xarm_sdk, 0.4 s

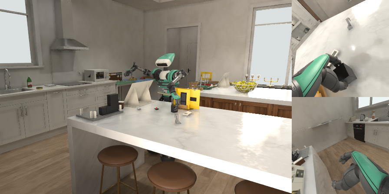R 460 -275 291, 33 69 -64, 90 -43 0, 64, tips 15 7 125, 23 86 126, 6 86 125, -10 40 66, -21 39 59. L 466 726 58, -1 -1 -100, -9 -100 1, 47, tips 16 -14 125, 24 -77 126, 6 -75 126, -10 -40 66, -21 -39 59. Base. Camera 1722 2210 519, -52 -83 -19, -85 53 0
right.set_servo_cartesian([460.1, -275.3, 291.2, 180.0, -49.9, 64.8])
right.set_gripper_position(566)
right.move_thumb(15.3, 7.2, 124.5)
right.move_index(23.3, 86.1, 125.7)
right.move_middle(6.3, 86.1, 125.4)
right.move_ring(-9.7, 40.1, 65.9)
right.move_little(-21.4, 39.1, 59.1)
left.set_servo_cartesian([465.9, 725.6, 57.7, 179.6, 0.3, -5.1])
left.set_gripper_position(415)
left.move_thumb(15.5, -14.1, 124.6)
left.move_index(23.6, -76.9, 125.7)
left.move_middle(5.9, -75.1, 125.6)
left.move_ring(-9.8, -40.1, 66.2)
left.move_little(-21.1, -39.3, 59.4)
base.move(0.0, 0.0, 0.0)

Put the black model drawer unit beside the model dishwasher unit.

right.set_servo_cartesian([460.1, -275.4, 291.1, 180.0, -49.9, 64.8])
right.move_thumb(15.4, 7.4, 124.5)
right.move_index(23.3, 86.2, 125.8)
right.move_middle(6.3, 86.3, 125.4)
right.move_ring(-9.8, 40.1, 66.0)
right.move_little(-21.2, 39.2, 58.8)
left.set_servo_cartesian([466.0, 725.6, 57.6, 179.6, 0.3, -5.1])
left.set_gripper_position(260)
left.move_thumb(15.4, -27.6, 122.6)
left.move_index(23.7, -69.7, 124.9)
left.move_middle(5.8, -67.5, 123.6)
left.move_ring(-9.8, -40.1, 64.2)
left.move_little(-21.1, -39.3, 57.5)
base.move(0.0, -0.1, 0.0)
